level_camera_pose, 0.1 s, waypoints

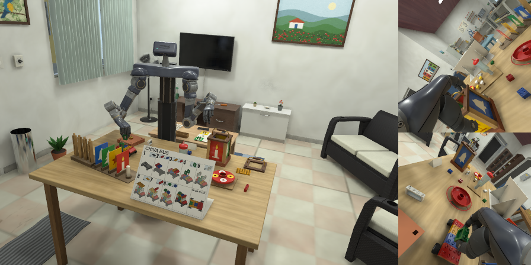R -483 780 1813, -1 100 -4, 91 -1 -41, 15, tips 15 26 124, 15 67 125, 7 45 63, -10 43 56, -22 41 51. L 105 663 1904, 13 88 -47, 32 41 85, 80, tips 15 1 124, 24 -94 125, 6 -94 126, -10 -40 66, -22 -39 59. Base. Camera 906, 2 37 93, 100 -6 0
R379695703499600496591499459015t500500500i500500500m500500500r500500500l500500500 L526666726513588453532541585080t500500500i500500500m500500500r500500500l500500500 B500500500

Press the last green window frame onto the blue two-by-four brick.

R380701703500600500591500459000t501517496i503484495 L526666726513587453532541585080t500501500 B500499500
